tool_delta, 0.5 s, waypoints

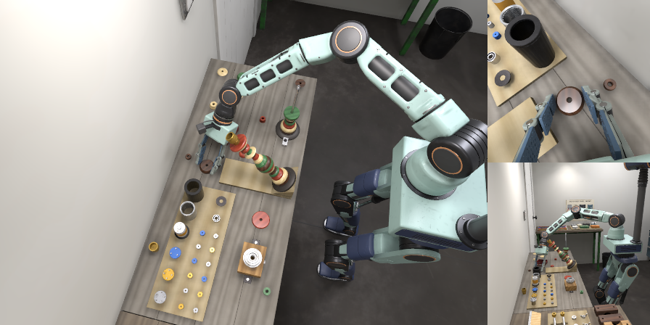R -111 1052 489, -31 85 -43, -81 0 59, 51. Base. Camera 1077, 1 91 42, 100 -1 0

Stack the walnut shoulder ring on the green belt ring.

R503498483500500500489 B500500500
